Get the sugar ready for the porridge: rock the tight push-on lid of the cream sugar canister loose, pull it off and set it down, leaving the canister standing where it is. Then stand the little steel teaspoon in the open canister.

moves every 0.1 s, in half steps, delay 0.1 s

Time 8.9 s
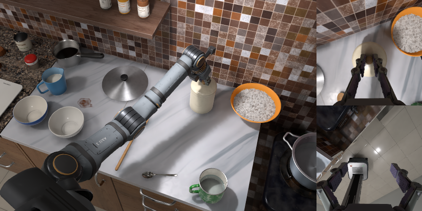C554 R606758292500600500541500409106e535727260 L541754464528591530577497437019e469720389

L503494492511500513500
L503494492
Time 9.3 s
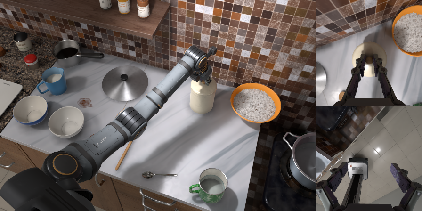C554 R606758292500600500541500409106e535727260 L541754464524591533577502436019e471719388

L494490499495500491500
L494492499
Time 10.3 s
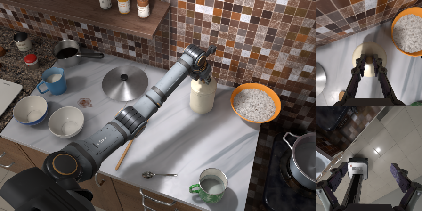C554 R606758292500600500541500409106e535727260 L541753464526591531577499436019e470719389

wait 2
L495470493502500500500
L492446485
L479440449502498500500
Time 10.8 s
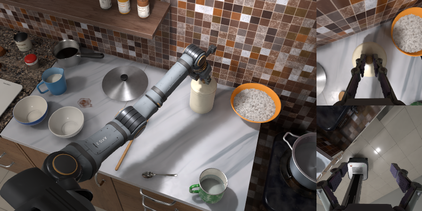C554 R606758292500600500541500409106e535727260 L541753464526591531577499436019e470719389

L464458405
L450484368
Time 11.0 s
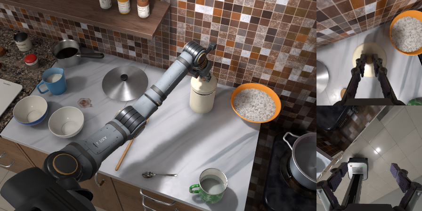C554 R606758292500600500541500409106e535727260 L541748464526591532577500436019e469720389

L446506353
L449544361
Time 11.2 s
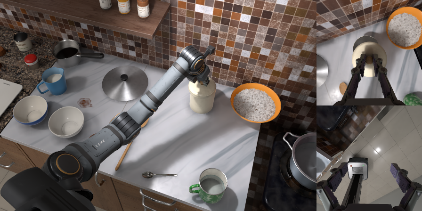C554 R606758292500600500541500409106e535727260 L538744455526591533578500437019e463728388

L457580382
L469620418
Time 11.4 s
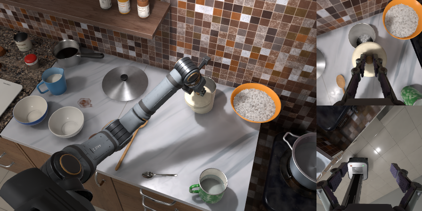C554 R606758292500600500541500409106e535727260 L533745443527590534578501437019e456736386

L481640450
L489644471
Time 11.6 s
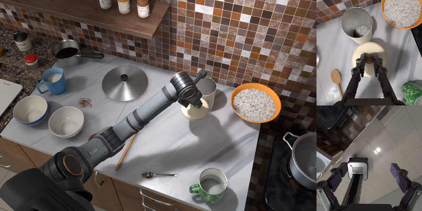C554 R606758292500600500541500409106e536727260 L529754432526591533578501437019e449742383

L492628479
L492598483
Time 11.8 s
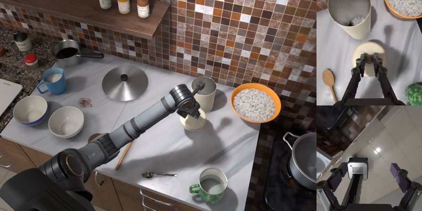C554 R606758292500600500541500409106e536727260 L528767430526591532578500437019e445747380

L493570489
L495548493
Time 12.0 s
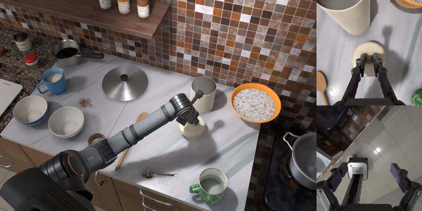C554 R606758292500600500541500409106e535727260 L528777428526591532578500437019e443750377

L496534496
L498520498
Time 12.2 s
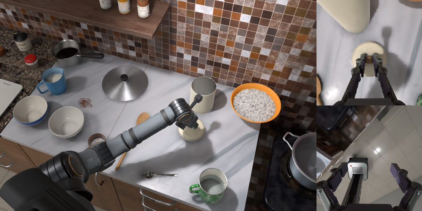C554 R606758292500600500541500409106e535727260 L527782428526591532578500437019e442751375

L498508498
hold
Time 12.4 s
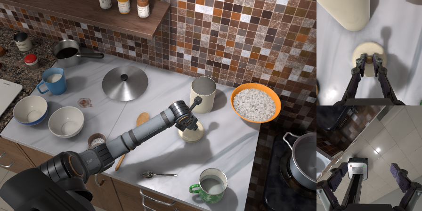C554 R606758292500600500541500409106e535727260 L527785428526591532578500437019e441752374

hold
hold
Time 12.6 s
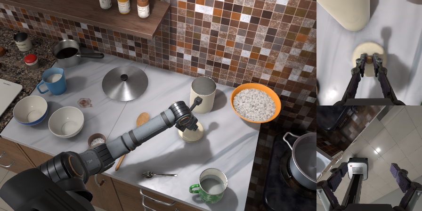C554 R606758292500600500541500409106e535727260 L527785428526591532578500437019e442752374

L498498498500500500521
L498496498
L498494498
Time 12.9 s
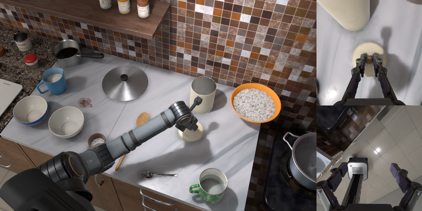C554 R606758292500600500541500409106e535727260 L527785428526591532578500437019e442752374

hold
hold
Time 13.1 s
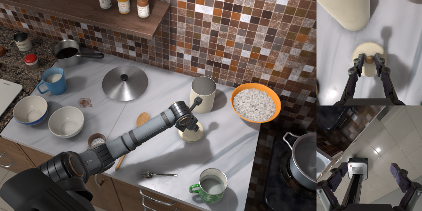C554 R606758292500600500541500409106e535727260 L527785428526591532578501437036e442752374

hold
hold
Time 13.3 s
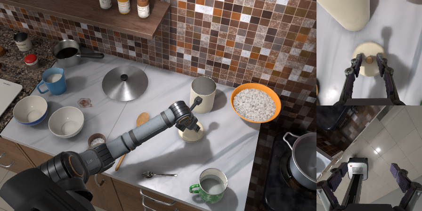C554 R606758292500600500541500409106e535727260 L527784428526591532578500437040e442752374

hold
hold
hold
hold
L498498500
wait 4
R498492498e502488500 L500490498e506492499
R498478498e502476500 L500478498e506480499
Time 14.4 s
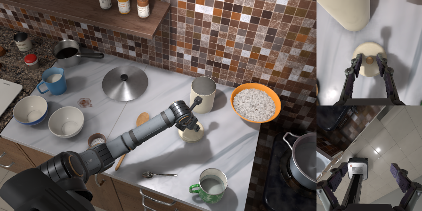C554 R606758292500600500541500409106e535727260 L527784428526591532578500437040e442752374

R498462498e502458500 L498462498e506464499
R498446498e504446500 L498446498e506452501
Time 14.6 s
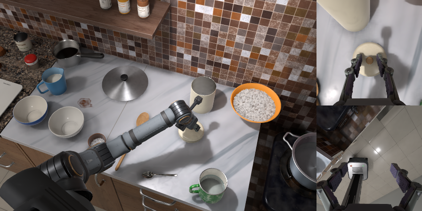C554 R606757292500600500541500409106e535726260 L528783428526591532578500437040e442751374

R496434498e504438502 L496434498e506444503
R496432498e504436502 L498432498e508442503
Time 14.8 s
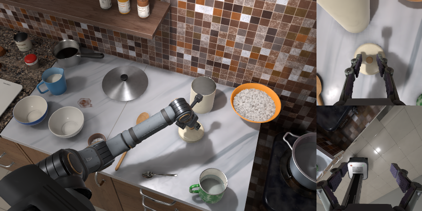C554 R606753292500600500541500409106e536722260 L528779428526591532578500437040e442747374

R498436498e504438500 L498436498e506442501
R498444498e502440500 L498442498e506444499
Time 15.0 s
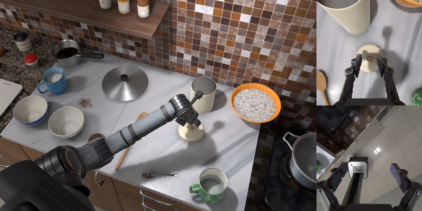C554 R606747292500600500541500409106e536717260 L527774428526591532578500437040e442742375

R498444498e502440500 L498442498e506444499
R498444496e502440500 L498444498e506444499
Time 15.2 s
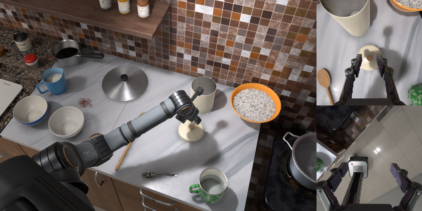C554 R606743292500600500541500409106e536713260 L527770428526591532578500437040e442737375

R498442496e502440500 L498442498e506444499
R498444496e502440500 L498442498e506444499
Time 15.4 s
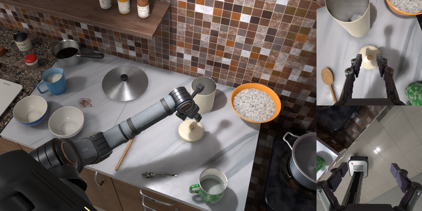C554 R606739292500600500541500409106e536708260 L528765428526591532578500437040e442733375

R498444498e502440500 L498442498e506444499
R498444498e502440500 L498444498e506444499
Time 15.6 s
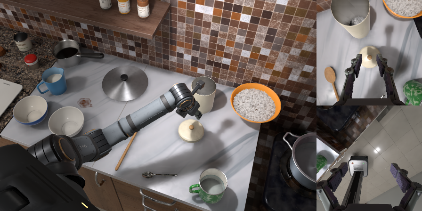C554 R606733292500600500541500409106e536703260 L527759428526591532578500437040e442728375

R496448498e502442500 L498448498e506446497
R496458498e500448500 L498458498e505450494
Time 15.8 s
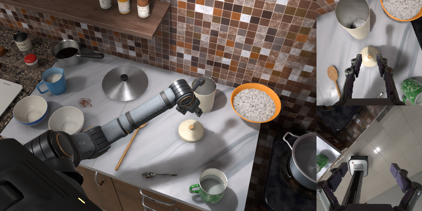C554 R606728292500600500541500409106e536699260 L528755428526591532578500437040e442723375

R496474498e500464500 L498472498e506464497
hold
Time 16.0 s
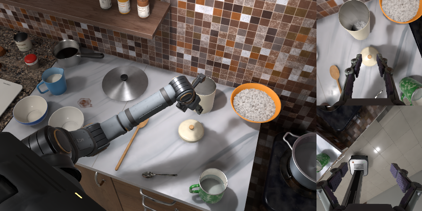C554 R606725292500600500541500409106e536694260 L528752428526591532578500437040e442719375

hold
hold
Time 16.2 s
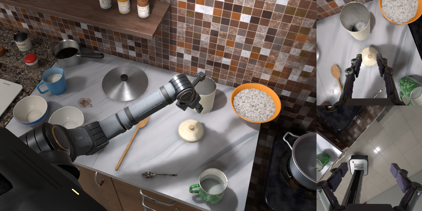C554 R606723292500600500541500409106e535692260 L527749428526591532578500437040e442716374

L489508477497510506500
L475522451492522515496
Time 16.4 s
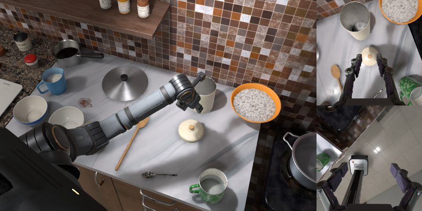C554 R606723292500600500541500409106e535692260 L528750428526591532578500437040e442717374

L457542417487538527500
L445556395482550534492
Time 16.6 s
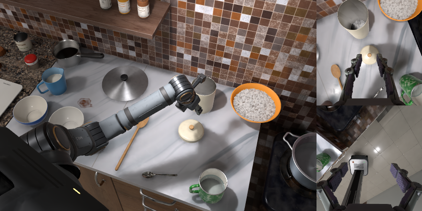C554 R606723292500600500541500409106e535692260 L527750427525592531576501435040e441717374

L437566376480558538500
L434572370479562542497
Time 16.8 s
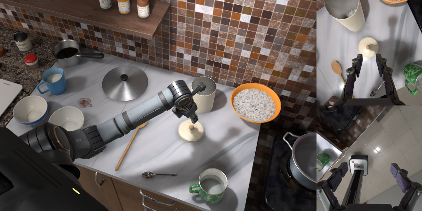C554 R606723292500600500541500409106e535692260 L522755418519595523565505424033e439719371

L433574366479564544500
L432574368477562546500
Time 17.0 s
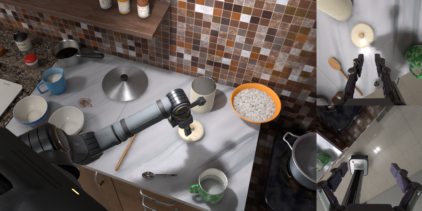C554 R606723292500600500541500409106e535692260 L517761407511598515550507414030e437722366

L434568372477560544500
L439562382479554540496
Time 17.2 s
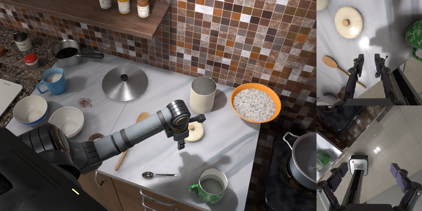C554 R606723292500600500541500409106e535692260 L512766399504599510537508407030e437725360

L450548406485544530500
L464536430487532523500
